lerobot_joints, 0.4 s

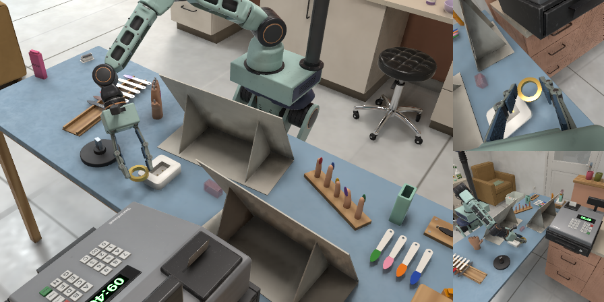R joints 34 56 26 78 32 51 72, 670 4 96, 27 66 -70, 93 -37 1, 57. Torso joints 330. Base. Camera 1291 805 998, -61 -46 -65, -62 78 2
{"j1.pos": 33.7, "j2.pos": 55.7, "j3.pos": 26.2, "j4.pos": 78.4, "j5.pos": 31.7, "j6.pos": 50.6, "j7.pos": 71.9, "grip.pos": 41, "t1.pos": 330.1, "forward.pos": 0.0, "left.pos": 0.0, "turn_left.pos": 0.0}

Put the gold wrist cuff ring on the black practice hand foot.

{"j1.pos": 33.7, "j2.pos": 55.6, "j3.pos": 26.2, "j4.pos": 78.4, "j5.pos": 31.7, "j6.pos": 50.5, "j7.pos": 71.9, "grip.pos": 32, "t1.pos": 330.1, "forward.pos": 11.2, "left.pos": -48.8, "turn_left.pos": 0.0}
